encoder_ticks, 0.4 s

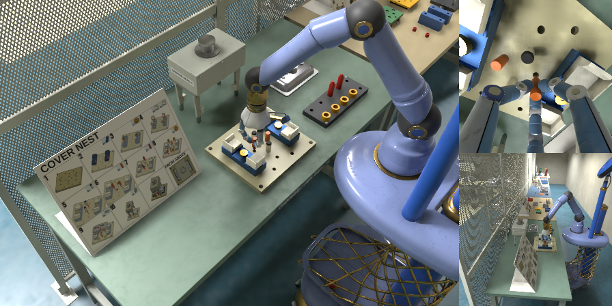R joints -25 32 7 107 -6 42 -55, 444 224 70, -1 -1 -100, -1 100 -1, 9, tips 0 -12 146, 11 7 146, -11 7 146. Torso joints 573. Base. Camera -167 977 1146, 45 -47 -76, -72 -70 0
1766,2409,2127,3270,1981,2526,1419,9,0,-12,146,11,7,146,-11,7,146,573,0,0,2048

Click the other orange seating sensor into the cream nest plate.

1766,2415,2126,3277,1981,2508,1422,0,0,2,139,-6,-3,136,8,-3,134,573,0,0,2048
